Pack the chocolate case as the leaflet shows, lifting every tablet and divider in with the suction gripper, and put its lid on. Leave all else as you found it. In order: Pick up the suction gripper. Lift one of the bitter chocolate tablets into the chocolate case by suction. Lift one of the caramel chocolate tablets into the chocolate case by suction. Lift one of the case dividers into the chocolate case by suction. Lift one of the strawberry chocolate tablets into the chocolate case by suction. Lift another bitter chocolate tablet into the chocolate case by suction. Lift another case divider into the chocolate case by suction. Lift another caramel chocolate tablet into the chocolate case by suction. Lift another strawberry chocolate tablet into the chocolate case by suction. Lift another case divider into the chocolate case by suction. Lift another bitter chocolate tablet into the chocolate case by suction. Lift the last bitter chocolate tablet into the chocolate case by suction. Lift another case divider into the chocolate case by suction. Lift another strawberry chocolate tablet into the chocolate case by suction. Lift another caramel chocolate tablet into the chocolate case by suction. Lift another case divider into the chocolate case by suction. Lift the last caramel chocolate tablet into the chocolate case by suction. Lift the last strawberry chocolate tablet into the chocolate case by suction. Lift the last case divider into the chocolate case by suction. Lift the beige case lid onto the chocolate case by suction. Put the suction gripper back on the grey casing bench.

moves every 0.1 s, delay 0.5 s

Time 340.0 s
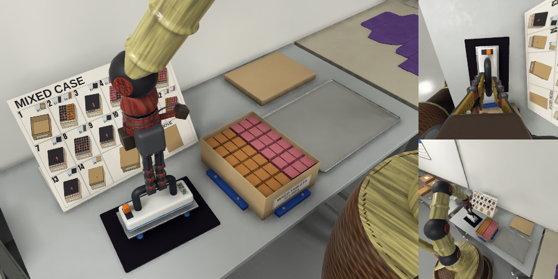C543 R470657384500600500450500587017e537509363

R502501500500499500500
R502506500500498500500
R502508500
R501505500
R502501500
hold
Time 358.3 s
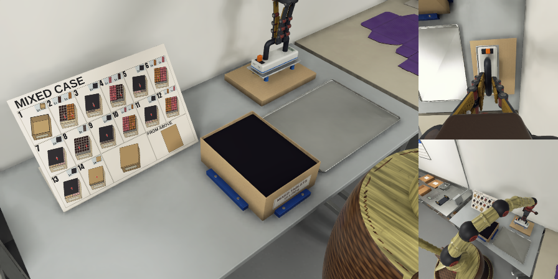C543 R557648530500600499440501580017e582536437

hold
hold
hold
hold
R498496497
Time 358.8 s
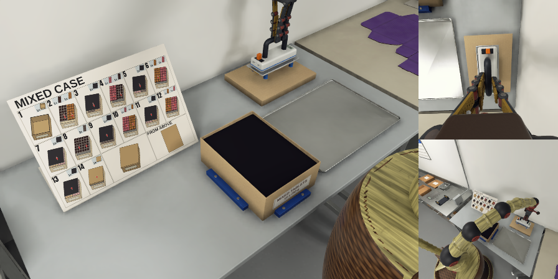C543 R557649535500600500440500580017e581541439

hold
hold
hold
R499505499
R498513500
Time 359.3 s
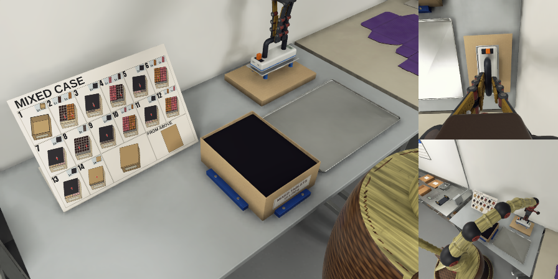C543 R557649535500600500440500580017e581541439

R497516499
R498510499
R499502498
R501499497500499501500
hold
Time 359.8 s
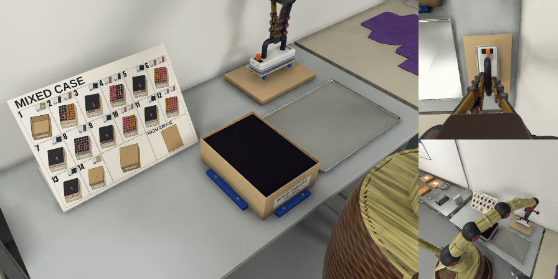C543 R556652535500600500440500580017e581543440

hold
hold
R500497498500500500500
hold
hold
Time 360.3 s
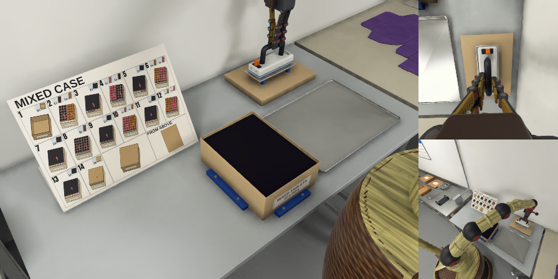C543 R556655535500600500439500579017e581545441

hold
R500498498500500500515
hold
hold
hold
hold
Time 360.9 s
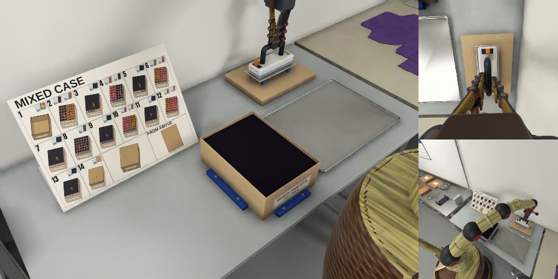C543 R556655535500600500439500579017e581545441

hold
hold
hold
R495499494499500501500
R483501484497500504500
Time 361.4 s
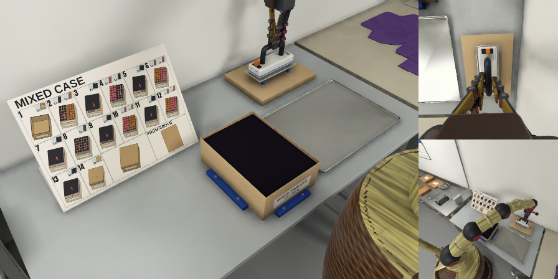C543 R556655535500600500439500579024e580545441

R472504475496500506500
R468506471495500507500
R472507471495500506500
R483508475496500505500
R493508482
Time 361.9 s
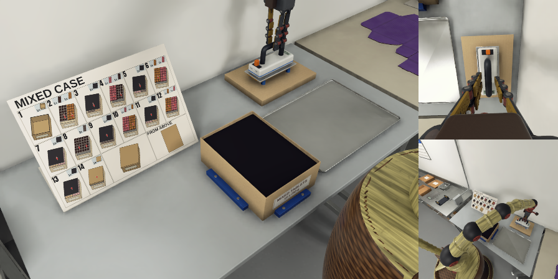C543 R553656533498600498439500579032e580545440

R500509489
R502507494
R503504495
R504501493
R505501491
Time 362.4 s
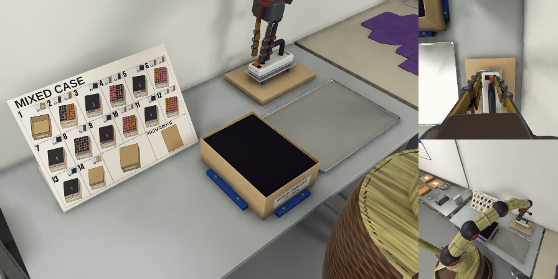C543 R542660522490599492439500579032e577542438

R505499491
R502494495
R498490501
R494488511
R496490518500500499500
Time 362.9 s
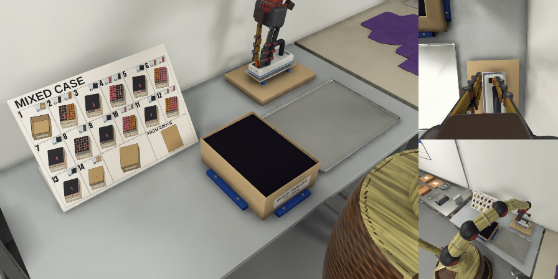C543 R543662519489599492439500579032e578541437

R506491522502500497500
R517491523504500495500
R526490523506500494500
R527491520505500494500
R522492515504500495500
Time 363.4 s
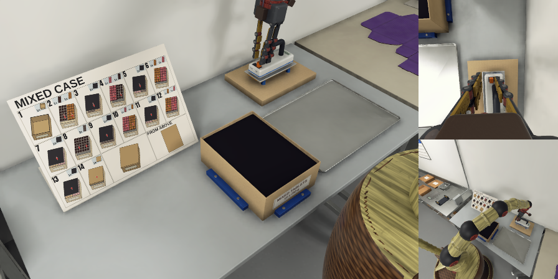C543 R543659522489599491439500579032e577542438

R514495509503500496500
R506497503
hold
hold
R500498498501500500477
